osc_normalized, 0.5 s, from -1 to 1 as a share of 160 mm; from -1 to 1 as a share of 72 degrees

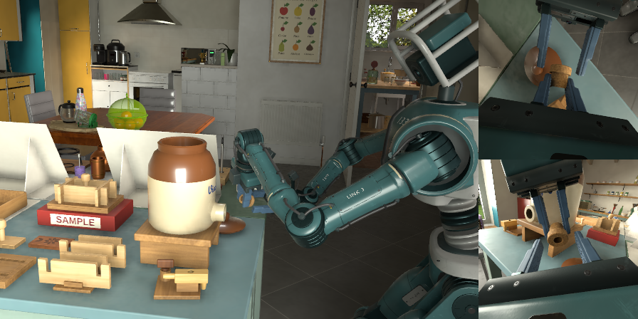R 517 73 110, 63 77 9, 70 -61 36, 58. L 533 99 124, 17 -34 -92, -70 62 -36, 26. Camera 99 1275 569, 35 -90 -25, -93 -37 4

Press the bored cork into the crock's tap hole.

[0.004, 0.002, 0.000, 0.000, 0.000, 0.000, 1.00, 0.000, 0.000, 0.000, 0.000, 0.000, 0.000, 0.99]
